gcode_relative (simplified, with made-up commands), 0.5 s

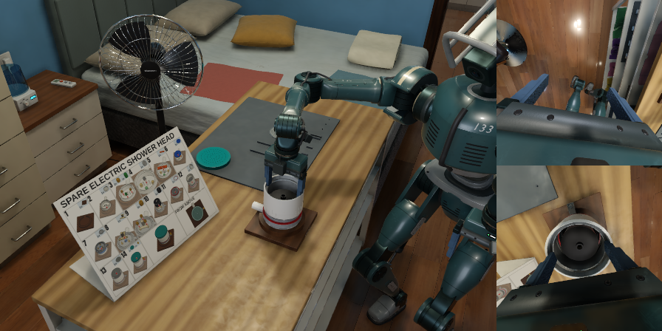R 531 -245 949, 0 -1 -100, -35 94 -1, 91. L 436 276 1037, 1 0 -100, 22 -98 0, 110. Base. Camera 1212 490 1802, -48 -63 -61, -80 60 0

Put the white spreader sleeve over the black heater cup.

T1 G91 G1 X1.5 Y0.2 Z-7.3 A0.0 B0.0 C0.0 S99.6
